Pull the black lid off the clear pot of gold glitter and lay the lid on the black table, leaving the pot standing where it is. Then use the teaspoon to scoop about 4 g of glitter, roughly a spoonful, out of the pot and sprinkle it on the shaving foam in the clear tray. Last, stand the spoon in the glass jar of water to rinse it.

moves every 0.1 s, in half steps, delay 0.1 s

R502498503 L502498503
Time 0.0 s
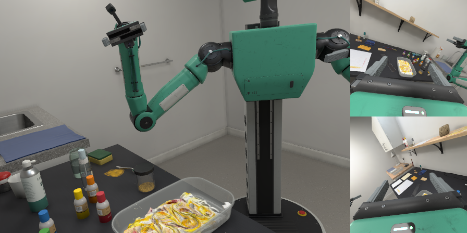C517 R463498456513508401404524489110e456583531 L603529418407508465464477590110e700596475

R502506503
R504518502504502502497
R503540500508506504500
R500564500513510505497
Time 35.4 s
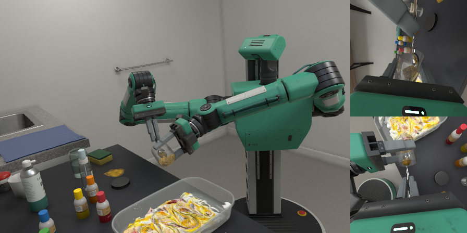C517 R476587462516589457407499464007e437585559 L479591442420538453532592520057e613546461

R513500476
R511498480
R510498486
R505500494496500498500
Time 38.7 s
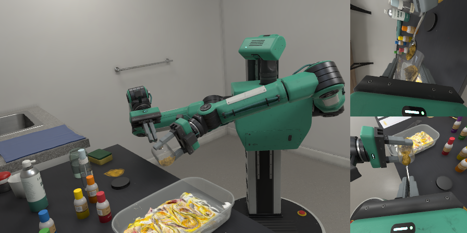C517 R473590470528560425406500465007e446612586 L479591442420538453532592520057e613546461

R508516487472500488500
R508518484466500487500e532548538
R508520484466500487500
R507520485466500487500
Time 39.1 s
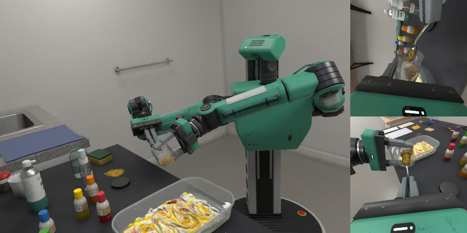C517 R474594466532540414406500465007e452622593 L479591442420538453532593520057e613546461

R507520485466500487500
R506516488473500490500
R507508493484500494500
R503496500504500502500
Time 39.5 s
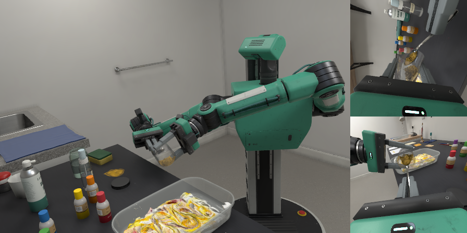C517 R475598463535518408406501465007e458632596 L479591442420538453532592520057e613546461

R501484509524500510500
R499476513534500513500
R499476513535500514500
R498478514535500514500
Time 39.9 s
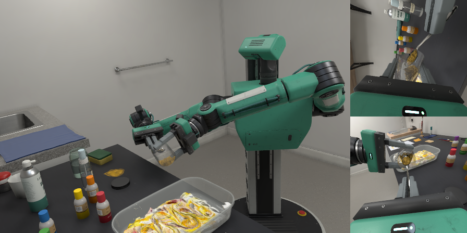C517 R475595465533536413406501465007e451621592 L479591442420538453532593520057e613546461

R498478514535500514500
R500476510534500513500
R500476507534500513500
R502480503535500514500
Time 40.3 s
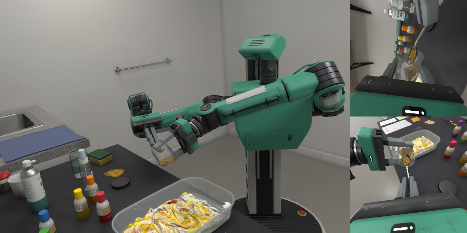C517 R474591467528560425406500465007e444608582 L479591442420538453532593520057e613546461

R506482498535500514500
R507480495534500513500
R507480495532500514500
R507488490529500514500
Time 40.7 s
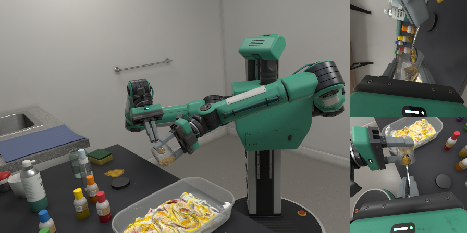C517 R474587466521580443406500465007e438594569 L479591442420538453532592520057e613546461

R510494483525500511500
R511500477517500507500
R514502475510500503500
R513502476
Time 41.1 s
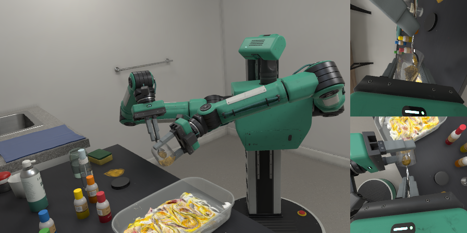C517 R476587462515589457406499465007e437584559 L479591442420538453532592520057e613546461

R511500477501500502500
R511498480
R511498485
R507500493496500498500
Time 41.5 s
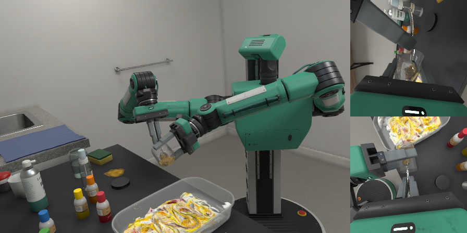C517 R478587457515590459406499465007e437581555 L479591442420538453532592520057e613546461

R501502502490500497500
R500506507484500494500
R499510508477500492500
R499512508473500490500
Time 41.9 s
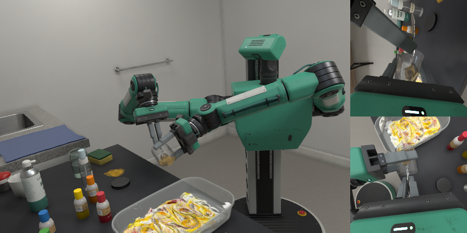C517 R478589457518585451406499465007e437587561 L479591442420538453532592520057e613546461

R498510511470500489500
R500508510469500488500
R500508507469500488500
R499506508469500488500
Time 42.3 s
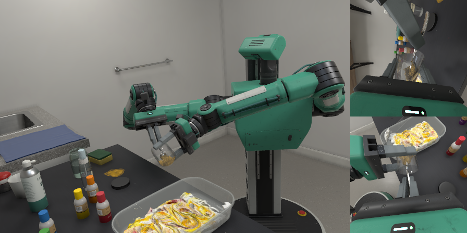C517 R477591459524571434406499465007e440599574 L479591442420538453532593520057e613546461

R496502515472498488500
R491496526
R488490535497500500500
R487486541504500502500
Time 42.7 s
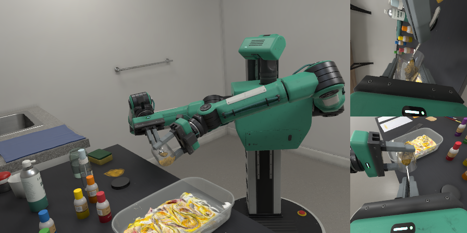C517 R475592462529558424407500464007e444609582 L479591442420538453532592520057e613546461

R489486540507500503500e506508518
R490488531e504502509
R495492521504500502500
R498494511
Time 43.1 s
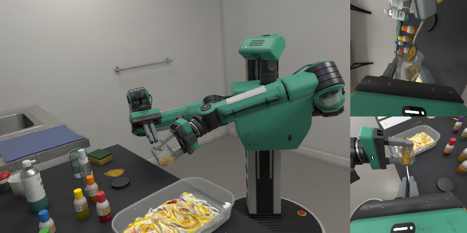C517 R473589470528561426406500465007e445610584 L479591442420538453532593520057e613546461

R501496504
hold
hold
hold
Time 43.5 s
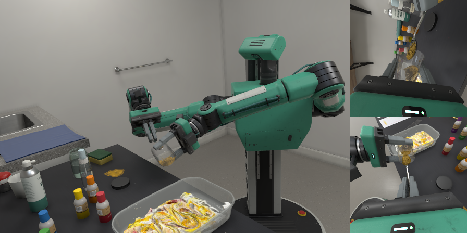C517 R472589470528562426406500465007e445610584 L479591442420538453532593520057e613546461

R503502498496500498500
R504506495489500495500
R506510491480500492500
R507514490473500490500
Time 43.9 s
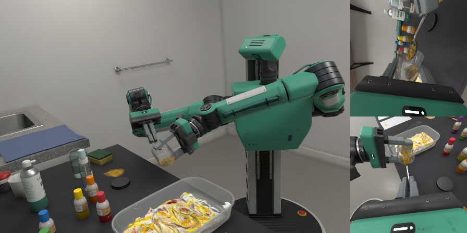C517 R473590469529557423406500465007e447614587 L479591442420538453532592520057e613546461

R508518487470500489500
R508518487469500488500
R507518485469500488500
R508518484469500488500e532546524
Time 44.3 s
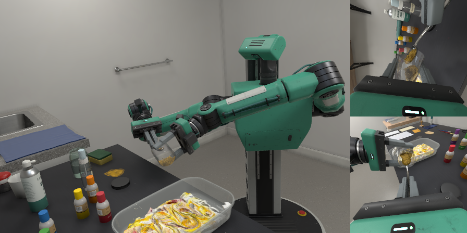C517 R474595466533536413407501464007e453625593 L479591442420538453532592520057e613546461

R510514483469500488500
R510514483469500488500
R509512481470500489500
R508512484471500491500
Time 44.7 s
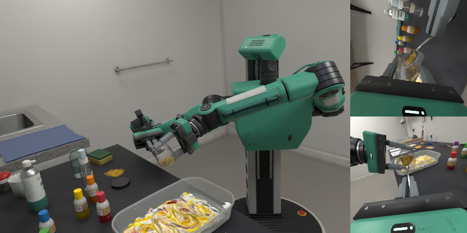C517 R476598462536512407407501464007e460636595 L479591442420538453532592520057e613546461

R506508488477500492500
R505504494487500495500
R503498500500500500500
R502492506510500503500
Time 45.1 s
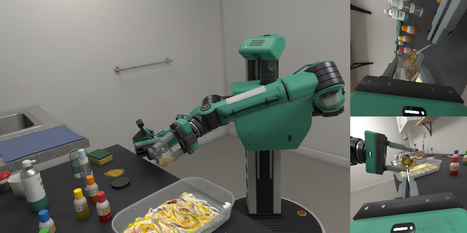C517 R477600459536498407407501464007e463643593 L479591442420538453532592520057e613546461

R500486510520500508500
R500482510528500512500
R499480513532500514500
R498480514532500514500
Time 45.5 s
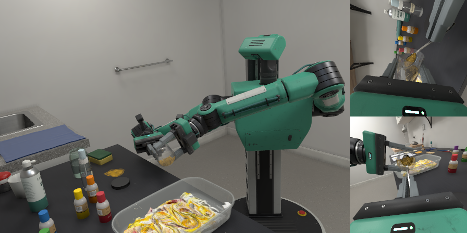C517 R476598461535516408407500464007e456630594 L479591442420538453532593520057e613546461

R496480515532500514500
R499478516534500513500e464438481
R499478516534502513500
R499480516532500514500
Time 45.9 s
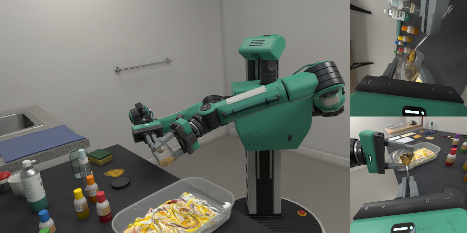C517 R475594464532541415407500464007e448617590 L479591442420538453532593520057e613546461

R498480514532500514500
R498480511533500511500
R502482506534500513500
R504484502532500514500
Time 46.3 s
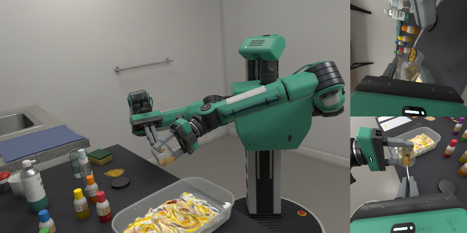C517 R474590467527564428406500465007e442605580 L479591442420538453532593520057e613546461

R504484499532500514500
R503484498531500512500
R505486497524500510500
R504490499515500507500
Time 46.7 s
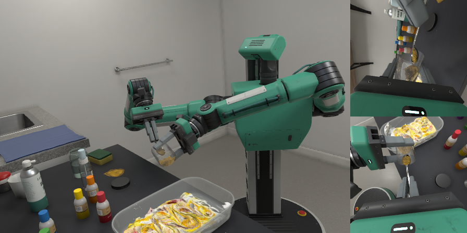C517 R474587466520581445406499465007e438593568 L479591442420538453532592520057e613546461

R502494503507500503500
hold
R503498500
hold
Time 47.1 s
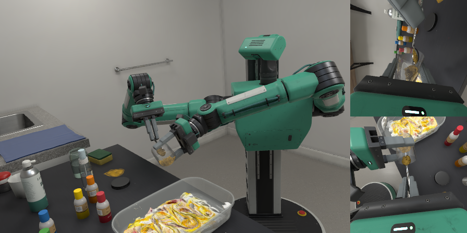C517 R474587466519584449406500465007e438592567 L479591442420538453532593520057e613546461

hold
hold
R503498498504500502500
R505496494508500504500
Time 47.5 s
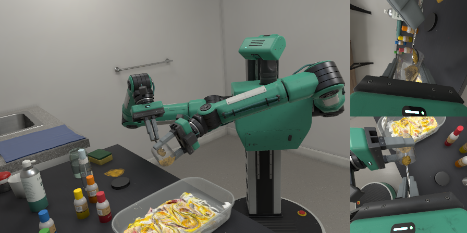C517 R474587466519584449406500465007e438591566 L479591442420538453532593520057e613546461

R508496484513500505500
R512496479516500506500
R514496478512500506500
R511496480508500504500
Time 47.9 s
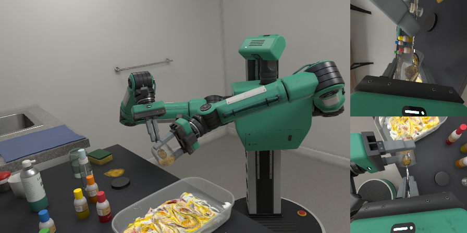C517 R476586462516589458407500464007e437584558 L479591442420538453532592520057e613546461

R509496481504500502500
R512496482503500500500
R511498485501500502500
R508498487
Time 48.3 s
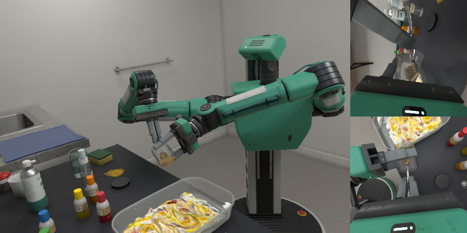C517 R478586457514591461407500464007e437580553 L479591442420538453532592520057e613546461

R504500495497500500500
R501502502490500497500
R500508507481500494500
R500512510473500490500
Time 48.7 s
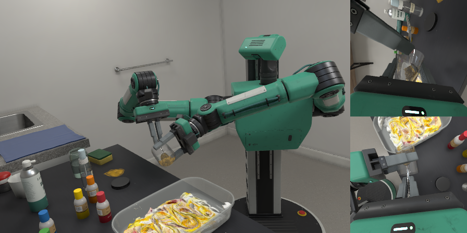C517 R478587456515589457407499464007e437583557 L479591442420538453532592520057e613546461

R499514508471500486500
R497514507469500488500
R501512504466500487500
R502512503466500487500
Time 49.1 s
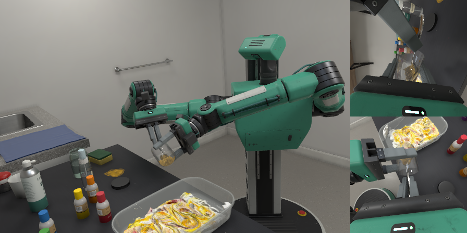C517 R477591458523576438406499465007e439595570 L479591442420538453532593520057e613546461

R501512504466500487500
R501510504466500487500
R499508506466500487500
R499506508468500486500
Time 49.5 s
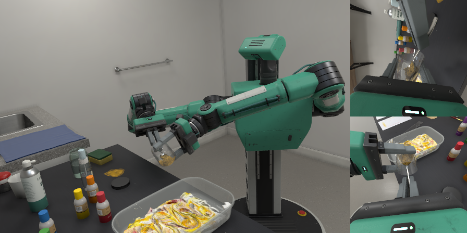C517 R477594458529555422406500465007e443608582 L479591442420538453532592520057e613546461

R494504519475500489500
R492498530484500494500
R491490536501500502500
R489482537517500507500
